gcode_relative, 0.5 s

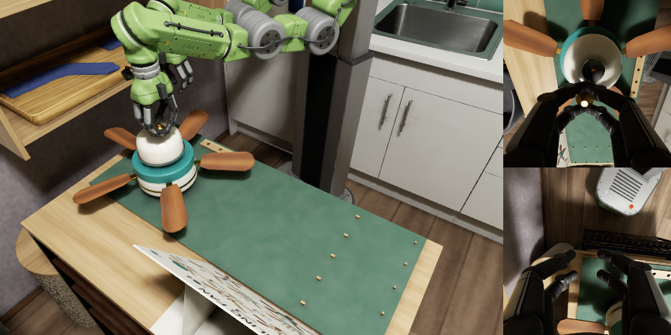R 462 -156 138, -1 0 -100, -45 89 0, 31, tips 18 -24 146, 18 23 146, -18 23 146, -18 -23 146. L 652 146 232, 0 0 -100, -96 -27 0, 0, tips 19 4 145, 18 -7 146, -18 -8 144, -18 3 144. Base. Camera 888 878 786, -41 -59 -69, -81 59 -3

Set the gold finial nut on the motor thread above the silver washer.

T1 G91 G1 X-0.1 Y0.3 Z0.1 A0.0 B0.0 C0.0 S31.2
T2 G91 G1 X-1.6 Y-23.8 Z0.1
